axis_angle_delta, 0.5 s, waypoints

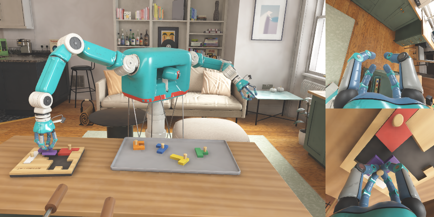R 116 -767 55, 0 0 -100, 75 -66 0, 7, tips 0 -11 121, 12 0 120, 0 10 120, -9 0 120. L 498 372 178, 75 16 -65, 60 27 76, 30, tips 0 22 123, 22 0 123, 0 -21 123, -21 0 123. Base. Camera 1205 -1142 533, -68 68 -27, 71 71 2

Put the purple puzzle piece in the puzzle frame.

right position: 0.1 0.2 -0.6; rotation: -0.54 -0.78 -0.31 0.4; gripper: 0.0; thumb: 0.0 1.2 -0.7; index: -1.8 -0.2 -1.1; middle: 0.2 -1.5 -0.9; ring: 1.6 -0.2 -1.0
left position: 0.0 0.0 0.0; rotation: -0.62 -0.59 0.53 0.8; index: 0.0 0.0 0.0; middle: 0.0 0.0 0.0; ring: 0.0 0.0 0.0
base: 0.0 0.0 0.0
